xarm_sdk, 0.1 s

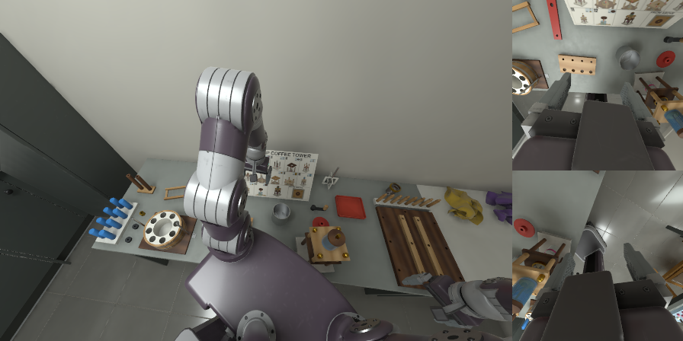R 308 -353 316, -1 0 -100, -39 -92 0, 92. L 310 298 358, 0 1 -100, 41 -91 0, 94. Base. Head 39 54. Camera -2 45 972, 45 36 -81, 63 -78 0
right.set_servo_cartesian([308.4, -353.5, 316.2, -179.9, 0.4, -22.8])
right.set_gripper_position(834)
left.set_servo_cartesian([309.7, 298.3, 357.8, -179.8, -0.3, 24.0])
left.set_gripper_position(847)
base.move(0.0, 0.0, 0.0)
head.move(38.7, 54.5)

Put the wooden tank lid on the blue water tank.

finish()
